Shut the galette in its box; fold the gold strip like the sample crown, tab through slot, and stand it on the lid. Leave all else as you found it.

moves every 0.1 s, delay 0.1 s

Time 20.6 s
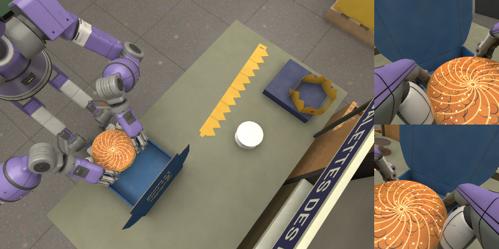C571 R425727288517595528583502444096t509489623i520601625m504600625r488594622e331702255 L443726312478595476425499566096t513509622i521394624m504396625r488396622e438726401

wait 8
Li503500499
hold
hold
hold
Lt508496501
Li502499499
hold
Li501500499
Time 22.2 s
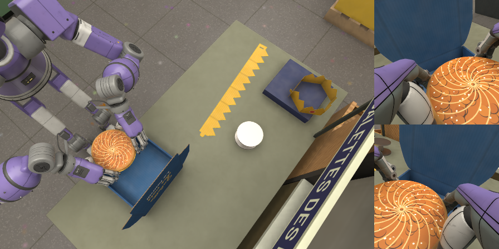C571 R425727288517595528583502444096t509488623i519601625m504600625r488594622e331702255 L443726312478595476425499566096t513509622i521394624m504396625r488396622e438726401

Li501500499
hold
hold
hold
Li501499499
hold
hold
hold
hold
hold
hold
Li502500499
hold
hold
hold
hold
Li502499499
Li502499499
hold
Lt507496501
hold
hold
hold
hold
hold
hold
Li502500499
hold
hold
hold
hold
Li502499499
Li502499499
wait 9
Li502500499
hold
hold
hold
Li502499499
Li502499499
hold
R505498500 L502500496
R510499497 L506500492
R517499491 L514500486
R524500486 L520500481
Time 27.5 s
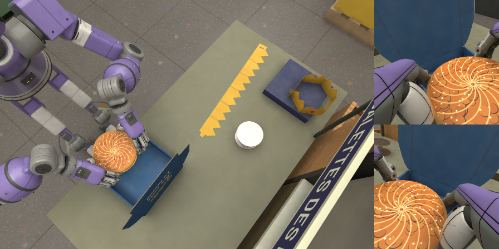C571 R427727287517595528583502444096t509488623i519601625m504600625r488594622e332702255 L446726311478595476425499566096t513509622i521394624m504396625r488396622e438725400

R530501481 L526502476500499500500
R533503479500499500500 L529504474
R533508479 L528509475500499500500
R529515482 L525516478500499500500
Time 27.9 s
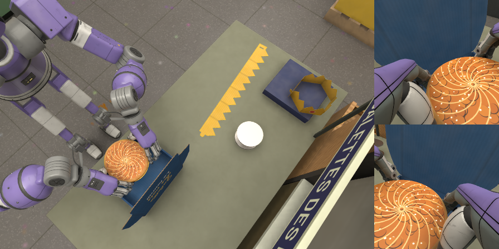C571 R439728278516595528584503445096t509488623i520601625m504600625r488594622e339702257 L457728302478595476424499565096t514509622i522394624m504396625r488396622e440722394

R522523488499500499500 L518523483
R515527493e507508506 L511528487
R508529498499499500500e503508505 L505529492501500499500i501500499
R504527501498499500500 L501528496502500498500
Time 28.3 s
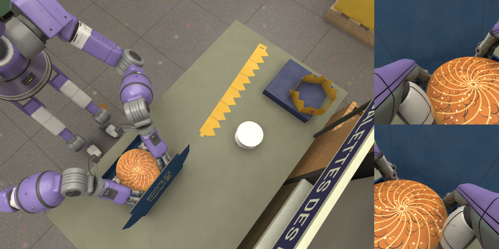C571 R446738272515595528584502445096t509488623i520601625m504600625r488594622e344704259 L465738296478595476424498565096t514509622i522394624m504396625r488396622e439722390

R502523503496499501500 L499524497503500497500
R502518503495499502500 L498519498504501496500i501499499
R502512503494499503500 L498513498504502496500
R502508502494498503500 L498509498505502495500
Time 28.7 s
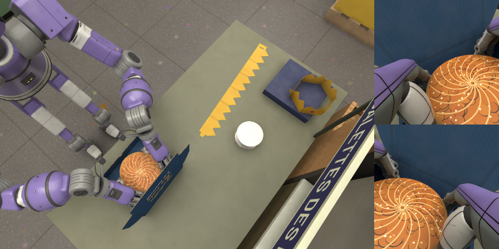C571 R447747271512597523584502446096t510488623i520601625m504600625r488594622e345707261 L465747296482597481425499566096t515509622i521394624m504396625r488396622e437725391

R501503501494498503500 L499504499505502495500i502499499
R500502500494497503500 L500502499505502496500t504496501i502499499
R500501500494497503500 L501501500505503496500i502499499
R500500499495496503500 L501500501504503496500i502499499
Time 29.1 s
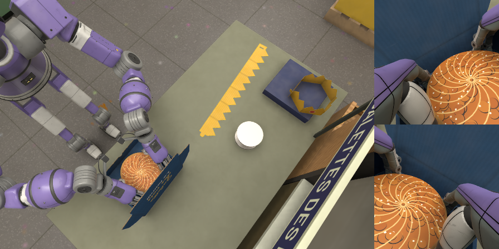C571 R446750271507599515586502449096t513489623i520601625m504600625r488594622e347707262 L466750296488599488426499567096t517510622i521394624m504396625r488396622e437724389

R500499498496496503500 L502500502504504496500t501496501i502498499
R500499497496496502500 L503499502504504496500
R500499497496496502500 L504499502503504497500t500498501i501496498
R499500496496496502500i500502500m500502500r500508500 L504500502503504497500t498501501i499498499
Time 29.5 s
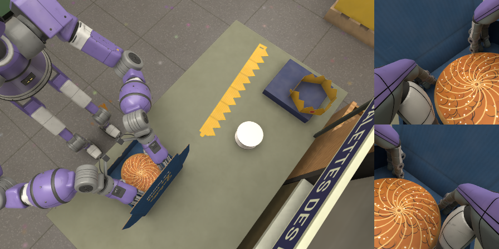C571 R446750270503600509588501453093t514491624i521598625m504600625r488594622e348706262 L467749297493600494430499571094t518506623i523397625m504396625r488396622e438723389

R499500496497497501500t501499500i500505500m500503500r500510500 L504501502502503498500t497503501i498500500
R499500496498498501500 L503500501502503498500
R499500497499498501500t500499500 L503500501t499502500
R500500498
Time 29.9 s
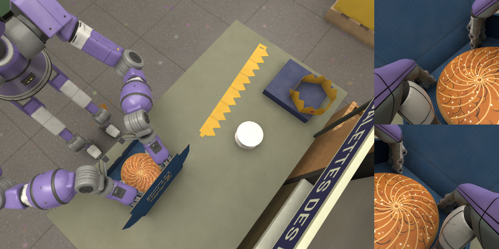C571 R446750268501600506590502457096t515490624i521603625m504603625r488604622e349705261 L468750298496600497433499574096t516509624i521397625m504396625r488396622e439722389

hold
hold
R500500500
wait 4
L499500499
hold
hold
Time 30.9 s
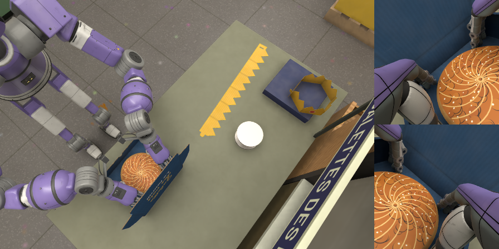C571 R446750267501600506591502458096t515490624i521603625m504603625r488604622e349705261 L469750298495600497433499574096t515510624i521397625m504396625r488396622e440722389

hold
R500493500t500498499i500503499m500504500r500503500 L500493500t500502499i500497499m500497500r500497500
R500486500 L500485500
R500476500 L500475501m500498500
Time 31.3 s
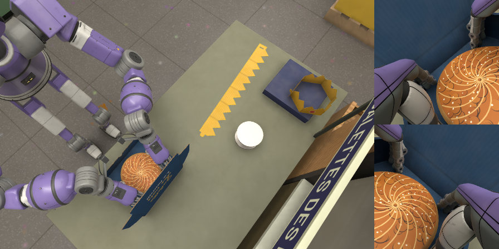C571 R446749267501600506591502458096t515490624i521604625m504604625r487605622e349705261 L469749298495600497433499574096t515510624i521396625m504396625r487395622e440721389

R499469500e501484493 L500468501
R497464500501500499500 L499464503499501501500e511485498
R495465501502500499500 L498466504499501502500
R495472501 L498472504499500502500
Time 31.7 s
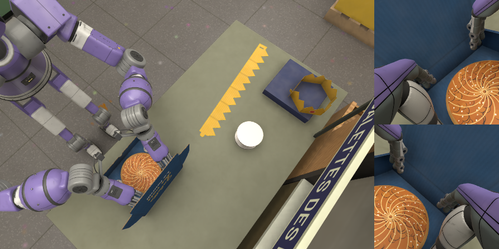C571 R445737268501600506591501458096t515488623i521606624m504607625r487607622e349699259 L468737299495600497434499575096t515512623i521394624m504394625r487393622e443717387

R497481501502500500500 L498481503
R498491501 L499491502
hold
R500499500
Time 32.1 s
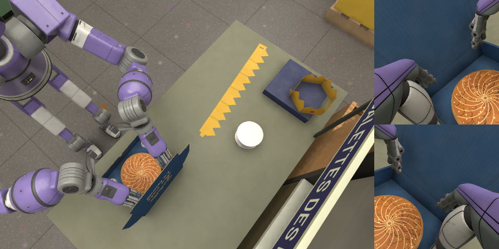C571 R444729268502600508591502458096t515488623i521606624m504607625r487607622e348696257 L467728300493600496434499575096t515512623i521394624m504394625r487393622e445714387

L500500500499500500500
hold
hold
R502493503499501499500t500506502i500494501m500497500r500497500 L503494502499499501500t500494502i500503501m500503500r500503500
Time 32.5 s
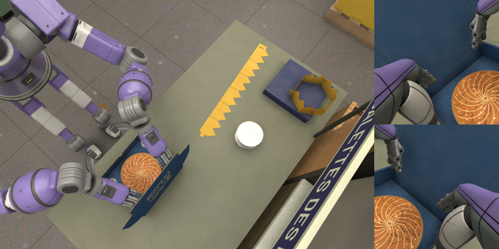C571 R444728268502600509591502458096t515488623i521606624m504607625r487607622e348696257 L467728300493600495434499575096t515512623i521394624m504394625r487393622e445714387

R505483507498502499500t500512502i500488501m500491500r500492500 L506487506498499503500t500488502i500508501m500508500r500509500
R509469513497503498500t500514501i500485501m500488500r500488500 L509478510496498504500t499486501i500511501m500512500r500512500
R512460518497504498500i500488500m500488500r500488500 L511473512494498505500i500512500m500512500r500512500
R513454520496504497500i500488500m500488500r500488500 L514468514493497506500i500511500m500512500r500512500
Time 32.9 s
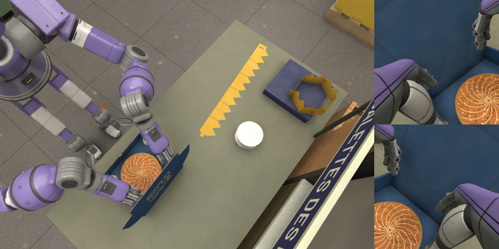C571 R445722271504600506589500455083t515498624i521594625m504598625r488598622e351694258 L469724302490599492432499574084t515502624i521403626m504402625r488402622e446713388

R513454520496505497500i500488500m500488500r500488500 L516467515493497507500t500499498i500511500m500512500r500512500
R513453520496505498500t500502498i500488500m500488500r500488500e526472509 L516466516492496507500t500498498i500511500m500512500r500512500
R514453520496505498500t500508500i500488500m500488500r500488500 L516465516492496507500t500492500i500511500m500512500r500512500
R513453519496505497500t500512500i500489500m500488500r500488500 L515464516492497507500t500489500i500512500m500512500r500512500
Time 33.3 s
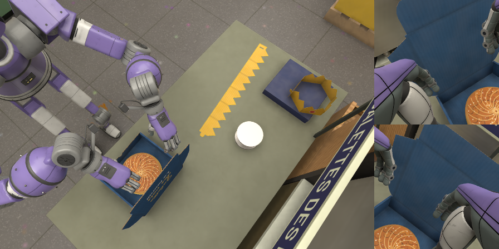C571 R451703279508600501586494449061t515505624i521578626m504583625r488583622e362684261 L475710307482596481429501571063t515495624i521418626m504418625r488418622e449709392

R513454519496505497500t500511500i500494500m500489500r500489500 L515465515493497507500t500489500i500505500m500505500r500505500
R513453519496505497500t500510500i500497500m500495500r500495500 L516466515493496507500t500490500i500506500m500505500r500505500
R514456519496504498500t500511500m500496500r500497500e521466519 L516468512493496506500t500498500i500502500m500501500
R520461516497504498500t500503499i500497499e519460521 L517473505492497506500t501495499i500507499m500504499
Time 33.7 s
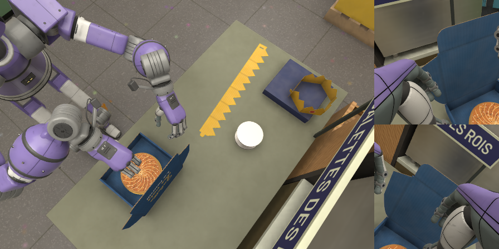C571 R456683286511599494582487444036t515518625i521568626m504569625r488569622e373672268 L481695313474591469426501567039t515483625i521428626m504428625r488428622e452703394

R527467511497503498500t501511498i499492498m500495499e519463524 L519478496492497506500t500498500i500501500m500502500
R537477503t500503500i500501500m500499500 L521484486493497507500t500495500
R545484498t500508499i500498500m500498499 L523487479493497506500t500493499i500502499m500501500
R548492494t499498501i500504501m500502500e523482539 L522492476494497505500t501483496i500509497m500505498
